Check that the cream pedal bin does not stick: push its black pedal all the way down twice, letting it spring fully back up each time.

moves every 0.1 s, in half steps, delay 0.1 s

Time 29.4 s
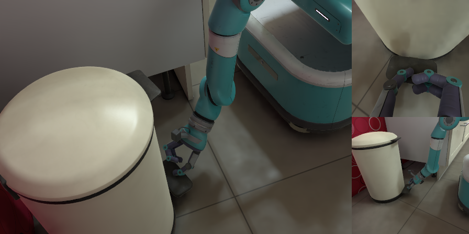C551 R482725393450569448427500569000t500500622i510509591m490509591e524622434

R505536502
R504542505t500499502
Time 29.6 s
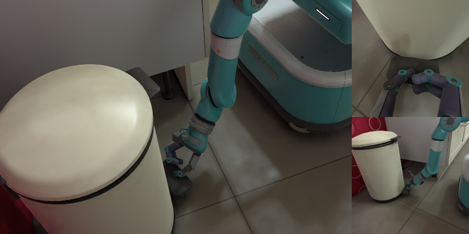C551 R482726393450568447427500569000t500502620i510509591m490509591e525624434

R505546507t500498503
R504544509
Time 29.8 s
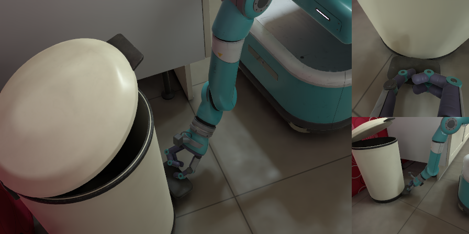C551 R482729392450568447427499569000t500503619i510509591m490509591e526627435

R504540509t500496504
R503532507
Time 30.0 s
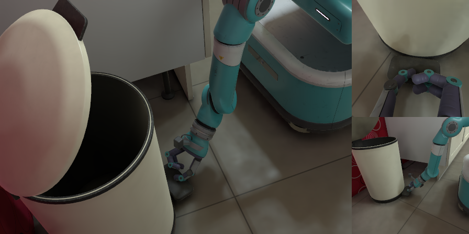C551 R482731393449568447427499569000t500503620i510509591m490509591e527630436

Rt500496504
Rt500495504
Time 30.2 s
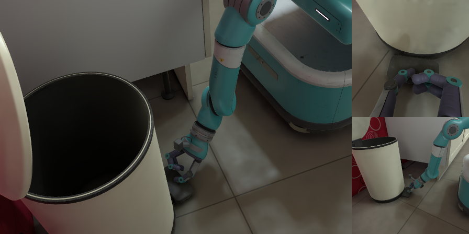C551 R482733393450568447427499569000t500502621i510509591m490509591e528633436

R504512505501500497500
Rt500494504
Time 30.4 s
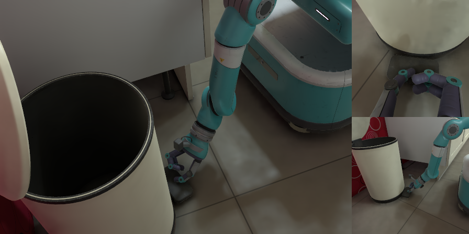C551 R482733393450568447427500569000t500502622i510509591m490509591e528633437

hold
R504516505t500493504
R504522505
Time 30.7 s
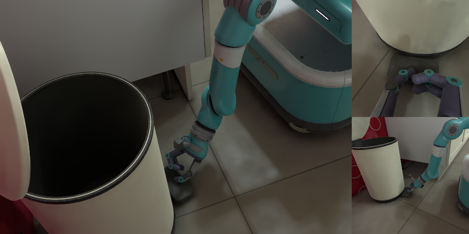C551 R482733393450568447427500569000t500502622i510509591m490509591e528633437

R504524505t500492504
R504524505
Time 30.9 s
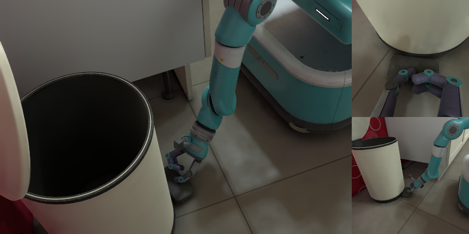C551 R482733393449568447427500569000t500503621i510509591m490509591e528633437

R504524505t500491505
Rt500490505
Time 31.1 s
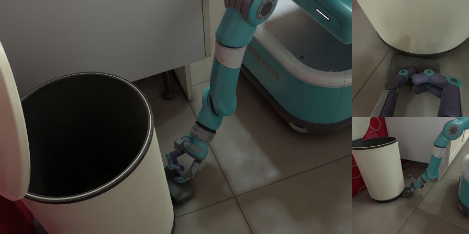C551 R482733393449568447427500569000t500503621i510509591m490509591e528633437

hold
Rt500489506
R505526507t500489506
Rt500488506
Rt500488507
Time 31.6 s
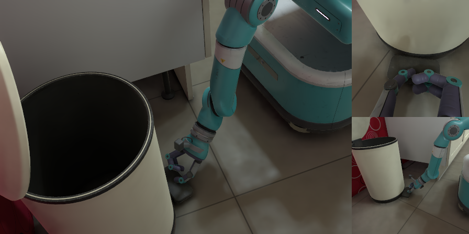C551 R482733393449567447427500569000t500502620i510509591m490509591e528634437

Rt500487507
R505526507
Rt500487507
R504514505t500486508
R502492506
